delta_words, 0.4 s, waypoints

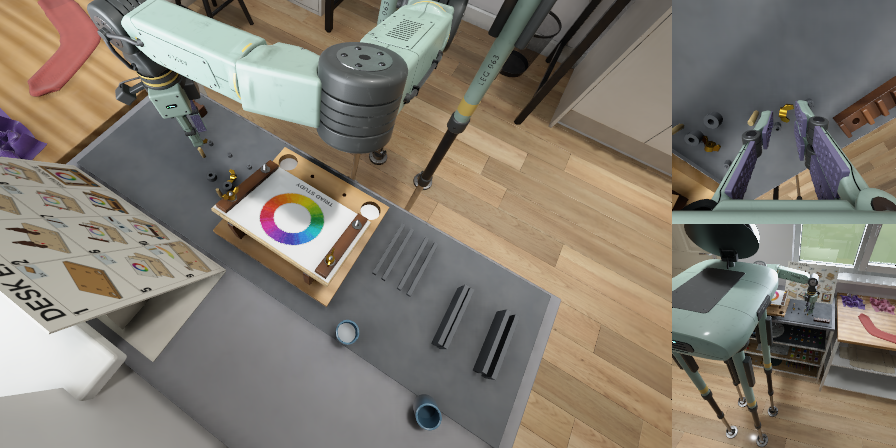R -279 549 432, 0 100 0, -30 0 95, 26. Base. Camera 1375, 4 92 38, 100 -5 0

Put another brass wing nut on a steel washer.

R down 20 tipaway 0
